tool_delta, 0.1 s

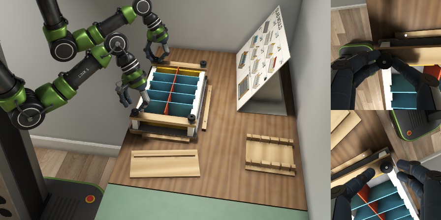R -111 844 1030, -6 100 4, -85 -7 52, 36, tips 0 -27 145, 12 27 147, -12 26 147. L -41 875 1381, -6 100 3, 94 7 -35, 16, tips 0 16 145, 12 -18 146, -12 -16 146. Base. Camera 1833, 0 64 76, 100 0 0

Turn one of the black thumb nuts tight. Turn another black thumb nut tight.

R499500500500500500501t500501500i500500500m500500500 L503500499501501508485t500482492i500515494m500514494 B500500500
